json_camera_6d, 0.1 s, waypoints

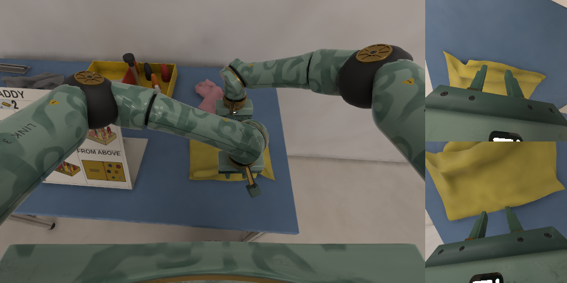R 64 -35 667, 0 65 76, -100 1 -1, 39. L 70 99 578, 0 48 88, -100 1 0, 39. Base. Head 0 57. Camera 594, 0 -54 -84
{"right": {"position": [0.064, -0.035, 0.667], "rotation": [0.013, 0.760, -0.649, -1.000, 0.013, -0.006], "gripper": 0.039}, "left": {"position": [0.070, 0.099, 0.578], "rotation": [0.011, 0.878, -0.479, -1.000, 0.011, -0.003], "gripper": 0.039}, "base": [0.000, 0.000, 0.000], "head": [-0.001, 0.998]}

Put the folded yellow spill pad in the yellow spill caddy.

{"right": {"position": [0.059, -0.025, 0.684], "rotation": [0.030, 0.765, -0.644, -1.000, 0.020, -0.023], "gripper": 0.039}, "left": {"position": [0.065, 0.106, 0.598], "rotation": [-0.006, 0.876, -0.482, -1.000, -0.002, 0.008], "gripper": 0.039}, "base": [0.000, 0.000, 0.001], "head": [0.007, 0.994]}
